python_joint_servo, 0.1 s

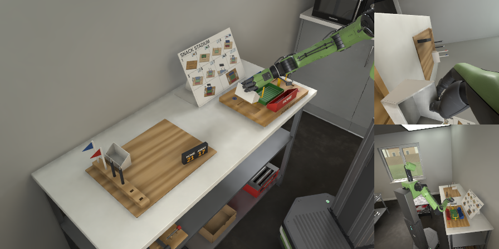R joints -25 50 109 -20 -2, 459 -401 1006, 56 -48 -68, 76 62 19, 0, tips 16 41 124, 22 53 125, 3 51 124, -13 49 122. Torso joints 877. Base. Camera 979 853 1917, -13 -75 -65, -98 18 0
arm.servo_j([-0.428, 0.866, 1.899, -0.348, -0.037])
arm.gripper.move(0.000)
arm.move_thumb(0.016, 0.041, 0.124)
arm.move_index(0.022, 0.053, 0.125)
arm.move_middle(0.003, 0.051, 0.124)
arm.move_ring(-0.013, 0.049, 0.122)
torso.move(0.877)
base.move(0.000, 0.000, 0.000)

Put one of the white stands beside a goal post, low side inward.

arm.servo_j([-0.466, 0.836, 1.876, -0.283, -0.081])
arm.move_thumb(0.022, 0.077, 0.103)
arm.move_index(0.018, 0.029, 0.112)
arm.move_middle(0.005, 0.040, 0.117)
